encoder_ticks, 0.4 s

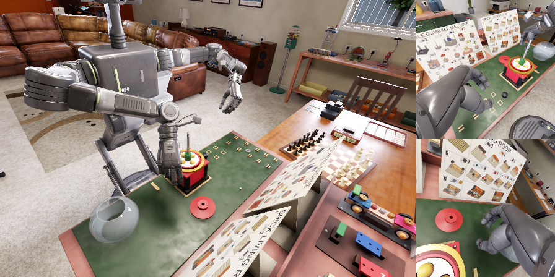R joints 107 24 -116 97 -115 80 -64, 542 -122 164, 4 4 -100, 81 -59 1, 35, tips 15 21 124, 24 72 125, 6 71 125, -10 40 66, -22 39 60. L joints 108 83 -105 112 119 -48 10, 412 273 242, -18 -52 -84, -94 34 0, 27, tips 15 -26 125, 23 -68 125, 6 -68 125, -10 -40 66, -21 -39 59. Torso joints 308. Base. Camera 918 -409 680, -53 61 -59, 72 69 7
3268,2317,728,3156,738,2954,1318,35,15,21,124,24,72,125,6,71,125,-10,40,66,-22,39,60,3274,2992,848,3320,3402,1500,2156,27,15,-26,125,23,-68,125,6,-68,125,-10,-40,66,-21,-39,59,308,0,0,2048

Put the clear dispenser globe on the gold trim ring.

3285,2367,667,3291,625,3088,1559,31,15,23,124,23,69,125,6,70,125,-10,40,67,-21,39,60,3274,2992,848,3320,3402,1500,2156,27,15,-25,125,24,-67,125,6,-68,125,-10,-40,65,-21,-39,59,308,0,0,2048
